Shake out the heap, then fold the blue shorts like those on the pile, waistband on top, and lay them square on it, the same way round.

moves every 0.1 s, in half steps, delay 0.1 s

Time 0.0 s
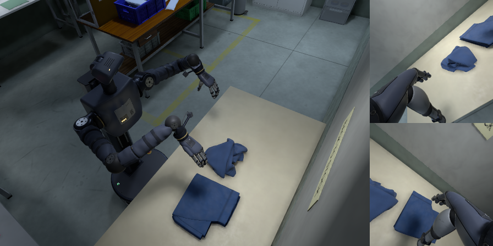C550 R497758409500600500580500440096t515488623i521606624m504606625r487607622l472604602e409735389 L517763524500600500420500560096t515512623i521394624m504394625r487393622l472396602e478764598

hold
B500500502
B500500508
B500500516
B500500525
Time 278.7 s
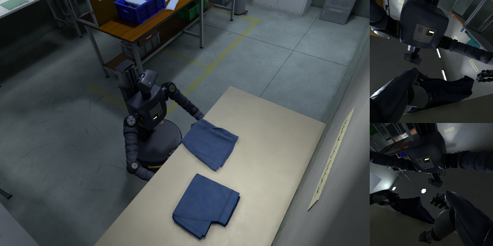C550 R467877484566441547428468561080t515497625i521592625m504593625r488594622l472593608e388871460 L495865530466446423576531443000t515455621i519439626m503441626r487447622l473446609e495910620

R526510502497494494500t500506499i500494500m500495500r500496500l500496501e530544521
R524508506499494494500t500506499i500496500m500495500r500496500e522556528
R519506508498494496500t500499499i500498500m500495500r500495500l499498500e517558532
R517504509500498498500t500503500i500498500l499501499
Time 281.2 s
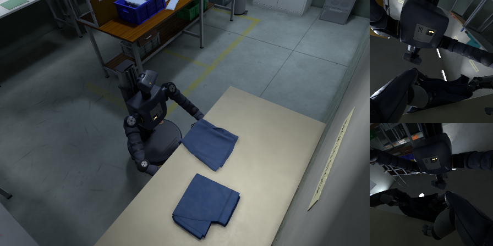C550 R481874498559438552422475557046t515516624i521577625m504577625r488578622l473580609e403875465 L495865530466446423576531443000t515455621i519439626m503441626r487447622l473446609e495911620

R487498515
R487498513
R489498511
R493498511
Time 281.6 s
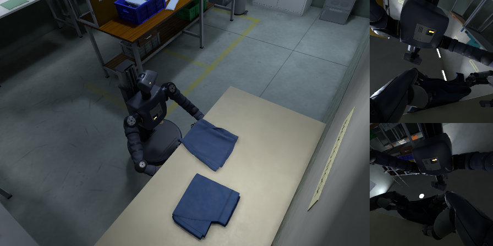C550 R479874501559438552422475557046t515516624i521577625m504577625r488578622l473580609e399875463 L495865530466446424576531443000t515455621i519439626m503441626r487447622l473446609e495911620

R499496510
R505494510
R511494513
R513494517
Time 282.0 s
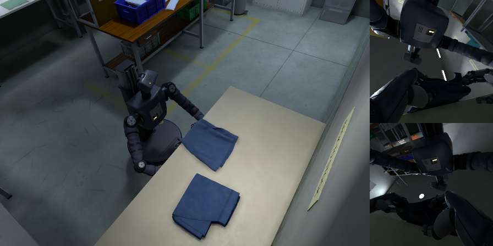C550 R478873503559438552422475557046t515516624i521577625m504577625r488578622l473580609e399874463 L495865530466446424576531443000t515455621i519439626m503441626r487447622l473446609e495911620

R513492517
R513492517
R511494517
R511494515
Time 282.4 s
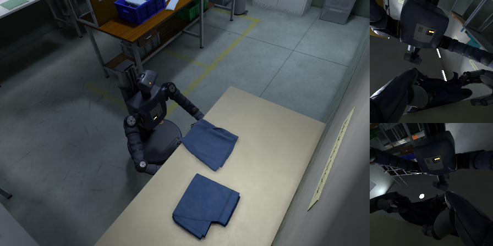C550 R481872506558438552422475557046t515516624i521577625m504577625r488578622l473580609e401874464 L495865530466446424576531443000t515455621i519439626m503441626r487447622l473446609e495911620

R509496513
R507496511
R503498506
hold
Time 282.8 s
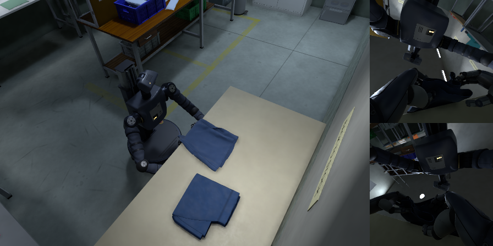C550 R483870510558438552422475557046t515516624i521577625m504577625r488578622l473580609e402874464 L495865530466446424576531443000t515455621i519439626m503441626r487447622l473446609e495911620

hold
Rt500503500i500498500m500498500r500497500l500497500
Rt500505500i500497500m500499500r500494500l500494500
Rt500502500i500498500m500498500r500498500l500498500
Rt500506499i500497500m500498500r500495500l500495500
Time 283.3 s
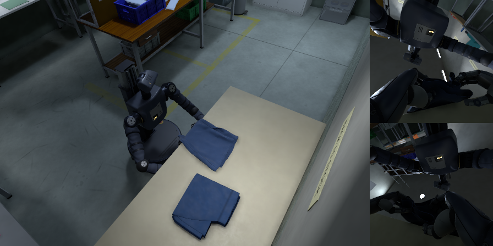C550 R483870510558438552422475557042t515518624i521575625m504576625r488575622l473577609e403874464 L495865530466446424576531443000t515455621i519439626m503441626r487447622l473446609e495911620

Rt500502500m500497500r500499500l500499500
Rt500507499i500496500m500498500r500496500l500496500
Rt501515497i500492498m500496499r500496500l500496500
Rt501517496i500490498m500495499r500496500
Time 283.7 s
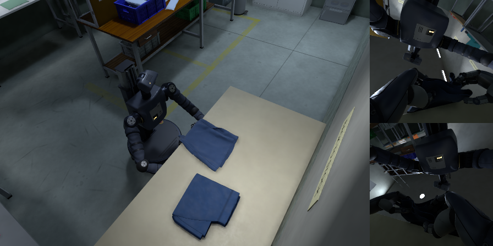C550 R483870510558438552422475557032t515525624i521571625m504573625r488571622l473573609e403874464 L495865530466446424576531443000t515455621i519439626m503441626r487447622l473446609e495911620

R500500498m500495499r500496500l500496500
Rt500505499m500496500r500496500l500496500
Rt500498501i500499500m500498500r500496500l500496500
Rr500497500l500497500
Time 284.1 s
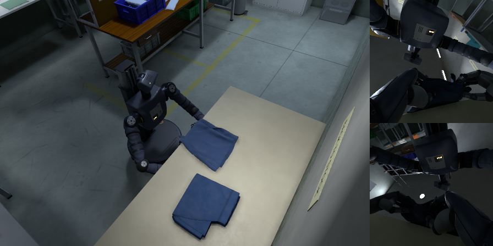C550 R483870510559438552422475557011t516538621i521563623m504567624r488566622l473568609e403874464 L495865530466446424576531443000t515455621i519439626m503441626r487447622l473446609e495911620

R500500500i500499501m500499501r500497500l500497500
Rt500500501m500499500
Rt500508498i500495499m500496499
R500500500t501516495i500491497m500494498r500498500l500498500
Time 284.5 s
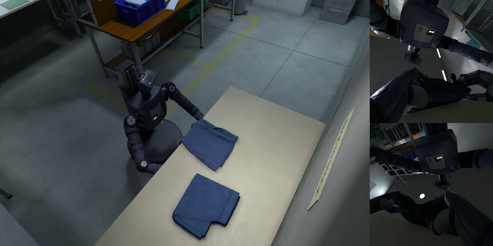C550 R483870509558438552422475557013t516536622i521562624m504566625r488562622l473564609e403874464 L495865530466446424576531443000t515455621i519439626m503441626r487447622l473446609e495911620

R500500498t502519492i499489496m500493498r500498500l500498500
Rt502517493i499489497m500494499r500497500l500498500
Rt502518492i499487496m500495499l500498500
R500500500t502519491m500495498r500498500l500498500
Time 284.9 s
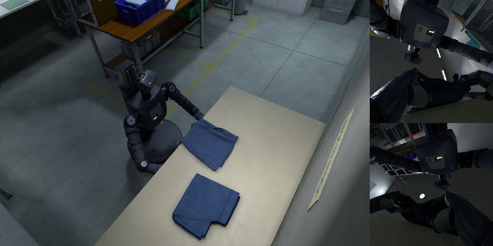C550 R483870509559438552422475557003t516543621i520560624m504560623r488560622l473562609e403874464 L495865530466446424576531443000t515455621i519439626m503441626r487447622l473446609e495911620

Rt502520490i500485494m500494498r500497500l500497500
R500502498
Rt502521490m500494498l500498500
Rt502521490i499484494m500493498
Rr500499500l500499500
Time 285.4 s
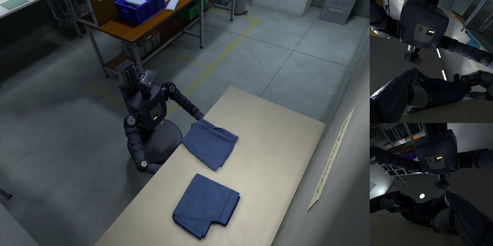C550 R483871509558438552422475557002t516543621i521560625m504559624r488557622l473558609e403874464 L495865530466446424576531443000t515455621i519439626m503441626r487447622l473446609e495911620

Rt502521489i499483494r500498500l500499500
Rt502522489m501493497l500498500
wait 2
Ri499483494r500499499
Rt502523489 Lt503480490i501519493r500500499l500499500
Ri499482493m500493497 Lt502491497i501513496m501506497r500498500l500497500
Ri500482493m500492497r500499500 Lt500506502i501504499m501500499r500493500l500495500
Rt503524488l500499500 Lt499511503i500501499m501499499r500493500l500494500
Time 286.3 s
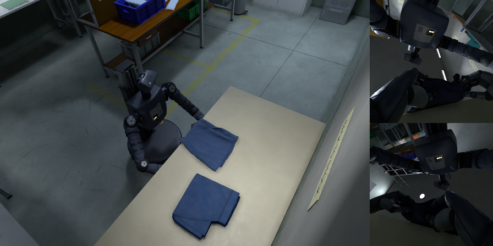C550 R483871509558438552422475557002t516542622i520559625m505559624r488555621l473556609e403875464 L495865530466446424576531443001t516456621i521439626m503441626r487447622l473445609e495911620

Lt498511502m500498499l500494500
Rm500492497r500499500 Lt499509502
Ri499481493 Lt500507500i500496500m500496500r500496500l500495500
Lt500503500
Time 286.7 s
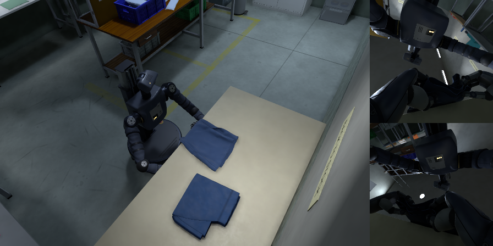C550 R483871509558438552422475557001t517542622i521559625m504558625r488554622l473555609e403875464 L495865530466446424576531443013t515468624i521440625m504439625r487440622l473438609e495911620

Rt502525488m500491497r500499500l499499500 Lt500500499
Lt500499500
Rt502526487i497481492r500498500l500499500 Lt500502500i500497500m500497500r500497500l500497500
Rm501491496l500499500
hold
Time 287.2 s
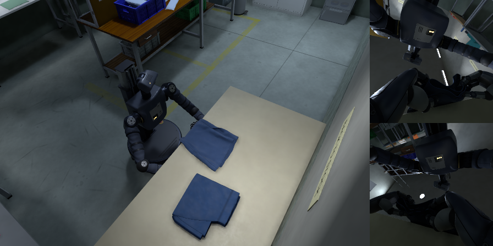C550 R483871509558438552422475557001t517542622i523558626m503558625r488553622l472554609e403875464 L495865530466446424576531443020t515471624i521436625m504436625r487436622l473433609e495911620

Rl500499500
Lt500503500i500497500m500497500r500497500l500497500
hold
L502500498t500505500i500495500m500495500r500495500l500495500
hold
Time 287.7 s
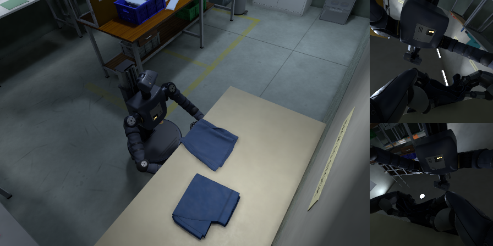C550 R483871509558438552422475557001t517542622i523559626m504558625r488552622l473553609e403875464 L495865530466445424576531443027t515474624i521432625m504432625r487432622l473430609e495911620

L502500498t500506500i500495500m500495500r500494500l500495500
L502500496l500496500
R498498500 L504502496t500506500i500494500m500495500r500495500l500494500
R496498498
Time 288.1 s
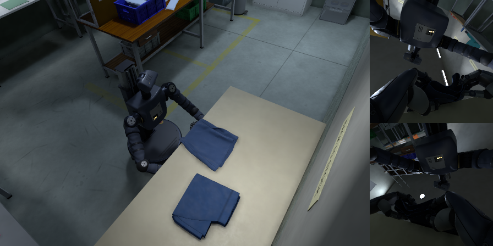C550 R483871509558438552422475557001t517542622i523559626m504558625r488552622l473553609e403875464 L495865530466445424576531443039t514480624i521426625m504426625r487425622l472424610e496910619

R495498494 L502500498t501505500i500495500m500495500r500495500l500495500
R493498491 L502500496
R493496491 L502500496t500505500i500495500m500494500r500494500l500495500
R493496491 L502500496t500504500m500496500
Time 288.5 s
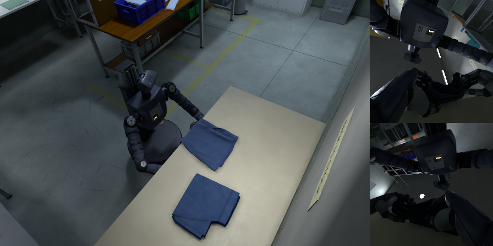C550 R482870508558438552422475557001t517542622i523559626m504558625r488552622l473553609e402874464 L496866529466445424576531443050t515486624i521421625m504421625r487420622l472418610e496910618

R491496489 L502500496
R489496487 L500502496
R489496487 L498502496t500501500i500499500m500499500l500499500
R491496487 L499502494
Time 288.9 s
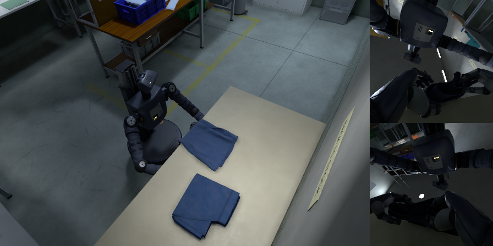C550 R480870505559438552422475557001t517542623i523559626m504558625r488552622l473553609e400873463 L496866528466445424576531443057t515489624i521417625m504417625r487416622l472414610e496910617

R489494487 L499502494t500501500r500499500
R489494487 L497502494
R491496489 L495500494t500501500i500499500m500499500
R491496489 L497500492
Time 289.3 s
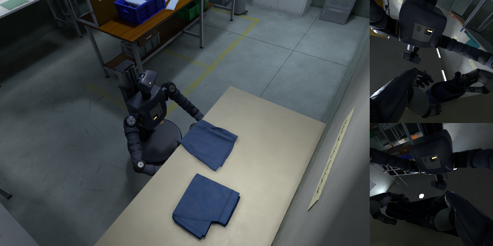C550 R478869502559438552422475557001t517542623i523559626m504558625r488552622l473553609e397872462 L496866527466445424576531443059t515490624i521416625m504416625r487415622l472413610e496910616

R491496489 L497502494t500501500l500499500
R493496491 L497502494
R493496493 L497502494t500501500i499499500r500499500
R495498494
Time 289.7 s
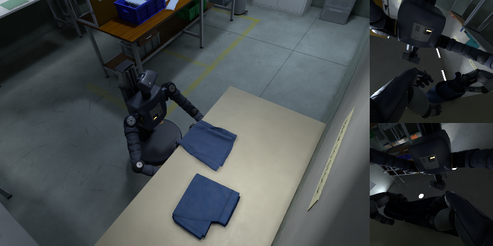C550 R476868500559438552422475557001t517542623i523559626m504558625r488552622l473553609e396872461 L495867525466445424576531443061t515491624i522416625m504415625r487415622l472412610e495910615

R496498496 L498500498i500499500
hold
hold
hold
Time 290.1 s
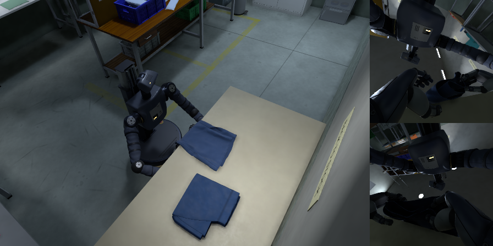C550 R475868499559438552422475557001t517542623i523558626m504558625r488552622l473553609e395871461 L495867524466445424576531443061t515491624i521415625m504415625r487414622l472412610e495910615

hold
L500502498498500498500
L498506496498500496500t500499500i500501500l500501500
L495510494496500496500
L495512492496500496500r500501500
L495512490496500496500m500501500
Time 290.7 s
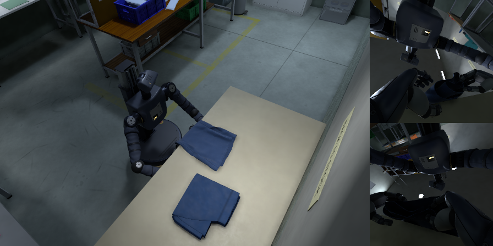C550 R475867499558438552422475557001t517542623i523558626m504558625r488552622l473553609e395871461 L494868524464445424577529443061t515491624i521415625m504415625r487414622l472413610e495910613

L495512492496500496500i500501500m500500501l500501500
L495514492496500496500m500501500
L495512492498498496500t500499500r500501500
L495510494499500494500m500501500
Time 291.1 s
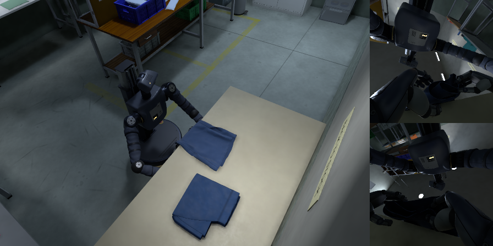C550 R475867499558438552422475557001t517542623i523558626m504558625r488552622l473553609e395871461 L493871522463444426578524442060t515491624i521416625m504416625r487415622l472414610e495909611

L496508496496500496500
L498504496498500498500
hold
hold
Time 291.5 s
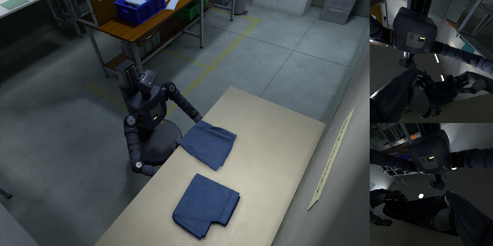C550 R475868499558438552422475557001t517542623i523558626m504558625r488552622l473553609e395871461 L492873520461444427579521442059t515490624i521416625m504416625r487416622l472414610e495909609

Lt500497500i500503500m500503500r500503500l500503500
Lt500494500m500502500
Lt500498500m500502500l500501500
Lt500494500i500504500m500502500
Lt500498500m500503500r500503500l500503500
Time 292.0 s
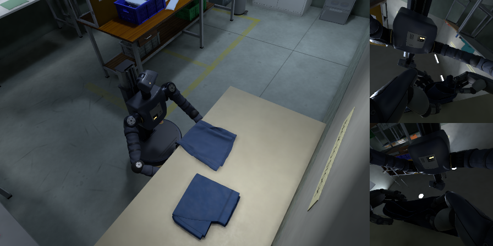C550 R475868499558438552422475557001t517542623i523558626m504558625r488552622l473553609e395871461 L492873520461444427579521442053t515486624i521419625m504419625r487419622l472417610e495909609

Lt500495500m500502500r500506500l501507500
Lt500498500i500503500m500503500r500503500l500501499
Lt500496500m500502500r500505500l500505499
Lt501488498i500507499m500504499r500505500l500505500
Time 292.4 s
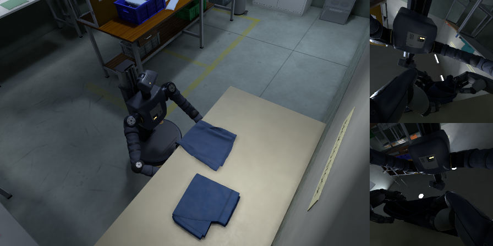C550 R475868499558438552422475557001t517542623i523558626m504558625r488552622l473553609e395871461 L492873520461444427579521442045t515482624i521423625m504421625r487423622l473421609e495909609

Lt500497500i500501500m500501500
Li500502500m500504500r500501500l500501500
Lt499499500i500501500m500501500r500503500l500503500
Lt500491498i500505499m500503499
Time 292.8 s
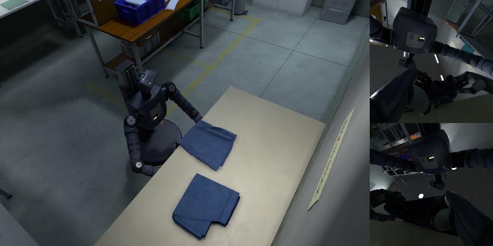C550 R475868499558438552422475557001t517542623i523558626m504558625r488552622l473553609e395871461 L492873520461444427579521442037t516477624i521426625m504425625r487428622l472426609e495909609

Lt500489498i500505500r500503500l500503500
Lt501491498i500505500m500503500r500502500l500502500
Lt501490497i500506499m500504499r500502500l500502500
Lt501489497i500507498m500505499r500503500l500503500
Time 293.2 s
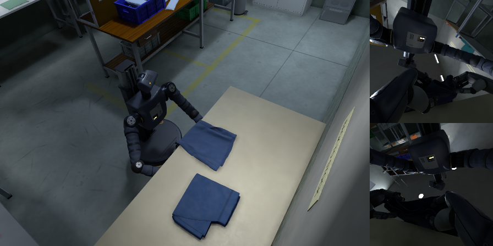C550 R475868499558438552422475557001t517542623i523558626m504558625r488552622l473553609e395871461 L492873520461444427579521442023t516467622i521432625m504428624r487431622l472429609e495909609

Lt501490497i500507498m500505499r500503500l500503500
Lt501490497i499507499m500505500r500503500l500503500
Lt501488495i499508498m500505499r500503500l500503500
Lt501487495i499509498m500506499r500503500l500503500
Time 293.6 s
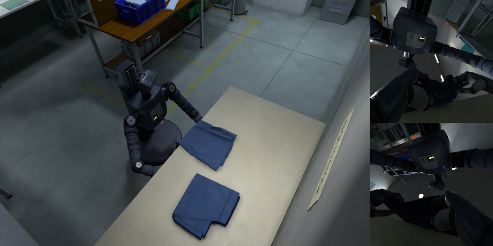C550 R475868499558438552422475557001t517542623i523558626m504558625r488552622l473553609e395871461 L492873520461444427579521442006t517457620i521439623m504434624r487434622l472432609e495909609

Lt502486494i500510497m500505499r500503500l500503500
Lt502485493i500512496m500505499r500503500l500503500
Lt502483492i500513496m500505499r500503500l501503500
Li500514496m500505499r500503500
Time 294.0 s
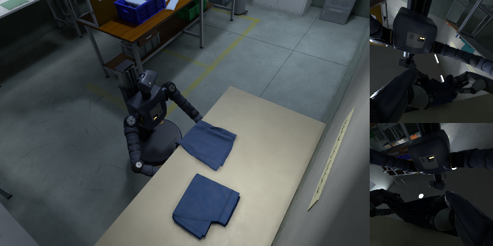C550 R475868499558438552422475557001t517542623i523558626m504558625r488552622l473553609e395871461 L492873520461444427579521442002t517455620i521439624m504438623r487438622l472436609e495909609

Lt502482492m500505499l500502500
Lt502482491i499515495m500506498r500502500l500502500
Lt501481491i499516495r500502500l500503500
Li499517494m500506497r500503500
Lt502480490m501506498
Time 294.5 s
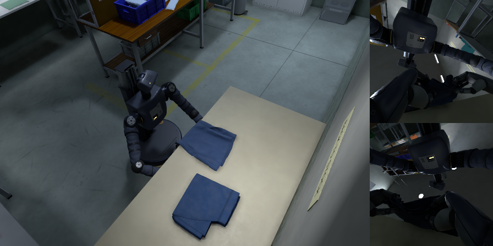C550 R475867499558438552422475557001t517542623i523558626m504558625r488552622l473553609e395871461 L492873520461444427579521442001t517455621i521439625m504440624r487442622l472440609e495909609

Lm501507498l500501500
hold
Lt501479490i499517494l500501500
Lr500501500
Li499518493m500507497l500501500
Lt502478489r500502499l500501500
Li498519493m500508497
Rt502526487 Li498519493l500501500
Rt501519492i497485494m500493497r500501500l500502500
Rt499504499i498494498m500498499r500506500l500506500 Lr500502500l500501500
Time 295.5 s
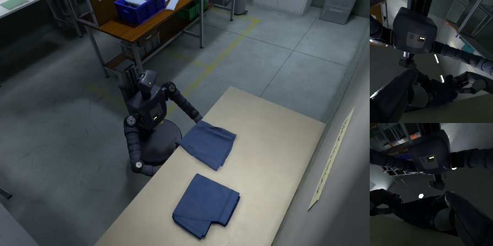C550 R475868499558438552422475557001t517542623i523559626m504558625r488552622l473553609e395871461 L492873520461444427579521442000t517455622i520439626m504441625r487444622l472443609e495909609

Rt498493501i499500499m500501499r500508500
Rt498492502i500501500m500502500r500507500l500507500 Lt502477488
Rt498492502i499501500
Rt499492501i499504500m500504500r500504500l500505500
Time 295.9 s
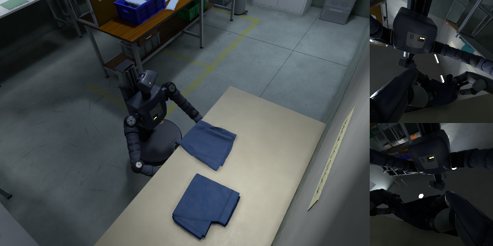C550 R475867499558438552422475557009t515535624i521559626m504559625r488560622l473561609e395871461 L492873520461444427579521442000t517455622i521439626m504441625r487445622l472444609e495909609

Rt500496500i500503500
Rt500499500
hold
Rt500498500i500503500m500503501r500503500l500503500
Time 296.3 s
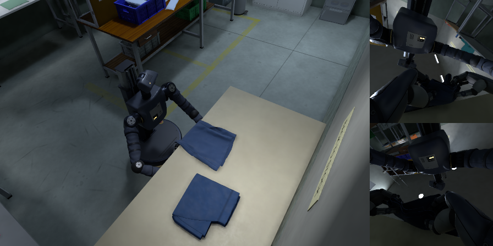C550 R475867499558438552422475557017t515531625i521562626m504563625r488563622l473565609e395871461 L492873520461444427579521442000t517455622i521439626m504441625r487445622l472444609e495909609

hold
Rm500502500
hold
Rt500497500i500503500m500503500r500503500l500503500
hold
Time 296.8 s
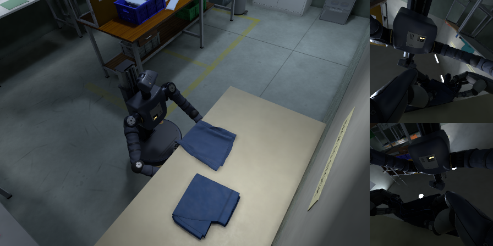C550 R475868499559438552422475557022t515528625i521565626m504565625r488566622l473567609e395871461 L492873520461444427579521442000t517455622i521439626m504441625r487445622l472444609e495909609

Ri500502500
hold
Rt500497500i500503500m500503500r500503500l500503500
hold
Ri500502500r500502500
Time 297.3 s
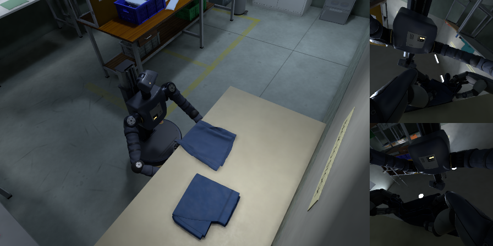C550 R475868499558438552422475557030t515524625i521569626m504569625r488570622l473572609e395871461 L492873520461444427579521442000t517455622i521439626m504441625r487445622l472444609e495909609

hold
R498500500t500497500i500502500m500503500r500502500l500503500
R496504498 L500498502
R495508494i500503500r500503500 L501496506502500502500
R493510491t501497500i500504500m500503500r500504500l499503500 L503494508
